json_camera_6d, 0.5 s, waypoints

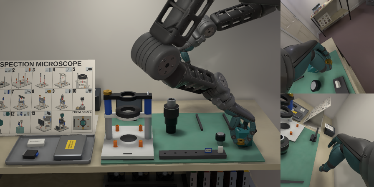R 153 -88 1684, 0 94 35, -97 -9 24, 54, tips 15 -1 124, 15 94 125, 6 43 74, -10 41 66. L 347 158 1383, 1 94 35, -99 4 -9, 21, tips 15 -27 124, 24 -61 125, 6 -64 125, -10 -41 58. Base. Camera 701, -1 -94 -35
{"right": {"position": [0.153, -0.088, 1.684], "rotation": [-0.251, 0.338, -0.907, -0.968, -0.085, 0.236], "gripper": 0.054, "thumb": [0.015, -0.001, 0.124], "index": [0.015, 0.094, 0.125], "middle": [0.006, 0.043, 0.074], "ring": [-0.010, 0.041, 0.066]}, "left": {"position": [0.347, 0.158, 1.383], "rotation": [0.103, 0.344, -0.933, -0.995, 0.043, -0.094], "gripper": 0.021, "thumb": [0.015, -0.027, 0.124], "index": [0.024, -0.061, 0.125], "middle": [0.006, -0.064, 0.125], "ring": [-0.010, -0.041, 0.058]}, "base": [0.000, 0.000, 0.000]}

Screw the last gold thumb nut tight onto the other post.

{"right": {"position": [0.153, -0.088, 1.684], "rotation": [-0.251, 0.338, -0.907, -0.968, -0.085, 0.236], "gripper": 0.054, "thumb": [0.015, -0.002, 0.124], "index": [0.015, 0.094, 0.125], "middle": [0.006, 0.043, 0.073], "ring": [-0.010, 0.041, 0.065]}, "left": {"position": [0.231, 0.100, 1.369], "rotation": [0.347, 0.322, -0.881, -0.938, 0.126, -0.323], "gripper": 0.006, "thumb": [0.016, -0.037, 0.121], "index": [0.023, -0.055, 0.123], "middle": [0.006, -0.059, 0.123], "ring": [-0.010, -0.042, 0.056]}, "base": [0.000, 0.000, 0.000]}
